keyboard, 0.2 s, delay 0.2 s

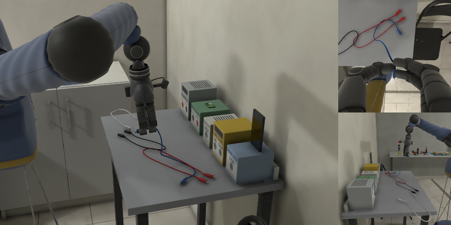R -73 574 1151, 8 100 1, 22 0 -97, 0, tips 0 -13 159, 15 5 160, -15 12 160. Camera 778, 0 41 91, 100 0 0

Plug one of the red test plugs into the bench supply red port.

> d1 r33 s1 i1 e9
